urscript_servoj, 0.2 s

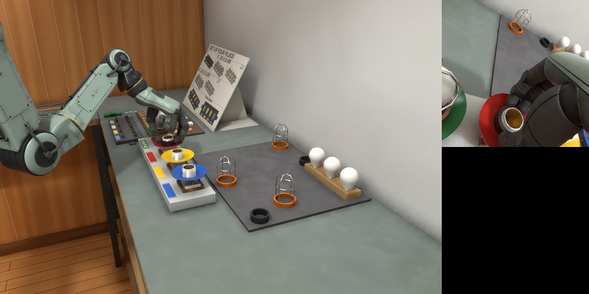R joints -55 6 113 -33 -99 53, 436 328 88, 0 1 -100, 99 -16 0, 36, tips 19 28 148, 31 83 150, 8 83 149, -14 51 67. Torso joints 668. Base. Camera 419 -762 512, 15 91 -39, 98 -17 -3
servoj([-0.9553, 0.1130, 1.9707, -0.5750, -1.7254, 0.9214])
rq_move(174)
set_thumb([0.019, 0.028, 0.148])
set_index([0.031, 0.083, 0.150])
set_middle([0.008, 0.083, 0.149])
set_ring([-0.014, 0.051, 0.067])
set_torso([0.668])
set_base([0.000, 0.000, 0.0000])

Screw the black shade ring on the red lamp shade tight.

servoj([-0.9959, 0.1911, 1.8744, -0.6789, -1.8806, 1.1588])
rq_move(175)
set_thumb([0.019, 0.027, 0.148])
set_index([0.031, 0.083, 0.151])
set_middle([0.008, 0.084, 0.149])
set_ring([-0.013, 0.050, 0.068])
set_base([0.000, 0.000, -0.0001])
